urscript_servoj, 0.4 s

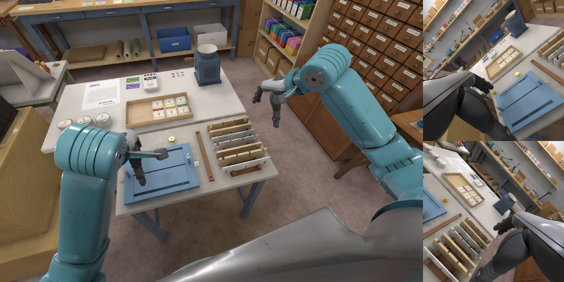R joints 19 48 -3 125 42 -92 27, 437 -337 342, 0 0 -100, 100 0 0, 96, tips 15 -12 123, 21 106 124, 4 106 125. L joints 26 -2 -36 126 -11 -115 31, 405 59 323, 0 0 -100, -100 0 0, 96, tips 15 12 123, 21 -106 124, 4 -106 125. Torso joints 427. Base. Camera 103 -27 728, 58 -22 -78, -36 -93 0
servoj([0.3314, 0.8358, -0.0538, 2.1882, 0.7389, -1.6114, 0.4768]) # right
rq_move(0) # right
set_thumb([0.015, -0.012, 0.123]) # right
set_index([0.021, 0.106, 0.124]) # right
set_middle([0.004, 0.106, 0.125]) # right
servoj([0.4510, -0.0342, -0.6356, 2.1911, -0.1911, -2.0053, 0.5345]) # left
rq_move(0) # left
set_thumb([0.015, 0.012, 0.123]) # left
set_index([0.021, -0.106, 0.124]) # left
set_middle([0.004, -0.106, 0.125]) # left
set_torso([0.427])
set_base([0.000, 0.000, 0.0000])

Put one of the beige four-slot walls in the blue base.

servoj([0.3275, 0.8378, -0.0494, 2.1871, 0.7417, -1.6091, 0.4745]) # right
servoj([0.4517, -0.0368, -0.6390, 2.1900, -0.1938, -2.0064, 0.5359]) # left
set_base([0.084, 0.063, -0.0785])
